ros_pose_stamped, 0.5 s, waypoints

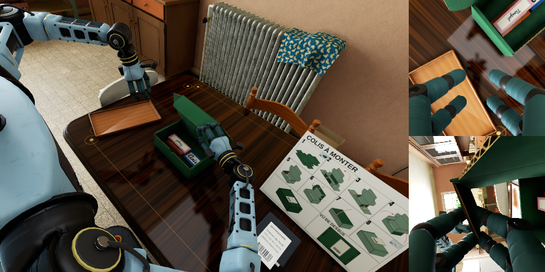R 525 -11 202, 23 97 -3, -11 0 -99, 0, tips 17 -14 132, 19 -1 128, -19 5 131, -19 -4 130. L 458 273 206, 19 -16 -97, -65 -76 0, 25, tips 19 21 131, 19 -21 131, -19 -21 131, -19 20 131. Base. Camera 125 -350 715, 53 44 -72, 73 -67 13
right_pose: {position: {x: 0.5245, y: -0.0108, z: 0.2023}, orientation: {x: -0.706, y: 0.121, z: -0.041, w: 0.697}}
right_gripper: {position: 0.0000}
right_thumb: {thumb_x: 0.0172, thumb_y: -0.0140, thumb_z: 0.1320}
right_index: {index_x: 0.0186, index_y: -0.0012, index_z: 0.1283}
right_middle: {middle_x: -0.0186, middle_y: 0.0049, middle_z: 0.1308}
right_ring: {ring_x: -0.0186, ring_y: -0.0045, ring_z: 0.1297}
left_pose: {position: {x: 0.4581, y: 0.2734, z: 0.2057}, orientation: {x: 0.931, y: -0.343, z: 0.117, w: 0.042}}
left_gripper: {position: 0.0253}
left_thumb: {thumb_x: 0.0185, thumb_y: 0.0209, thumb_z: 0.1309}
left_index: {index_x: 0.0186, index_y: -0.0205, index_z: 0.1307}
left_middle: {middle_x: -0.0186, middle_y: -0.0205, middle_z: 0.1305}
left_ring: {ring_x: -0.0186, ring_y: 0.0205, ring_z: 0.1312}
base: {forward: 0.0000, left: 0.0000, turn_left: 0.000}

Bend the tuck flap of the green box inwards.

right_pose: {position: {x: 0.5290, y: -0.0118, z: 0.2427}, orientation: {x: -0.703, y: 0.257, z: 0.099, w: 0.656}}
right_gripper: {position: 0.0140}
right_thumb: {thumb_x: 0.0175, thumb_y: -0.0234, thumb_z: 0.1316}
right_index: {index_x: 0.0186, index_y: 0.0124, index_z: 0.1294}
right_middle: {middle_x: -0.0186, middle_y: 0.0158, middle_z: 0.1306}
right_ring: {ring_x: -0.0186, ring_y: -0.0159, ring_z: 0.1302}
left_pose: {position: {x: 0.4785, y: 0.2695, z: 0.2074}, orientation: {x: 0.913, y: -0.386, z: 0.119, w: 0.053}}
left_gripper: {position: 0.0256}
left_thumb: {thumb_x: 0.0185, thumb_y: 0.0211, thumb_z: 0.1310}
left_index: {index_x: 0.0186, index_y: -0.0208, index_z: 0.1306}
left_middle: {middle_x: -0.0186, middle_y: -0.0209, middle_z: 0.1306}
left_ring: {ring_x: -0.0186, ring_y: 0.0212, ring_z: 0.1308}
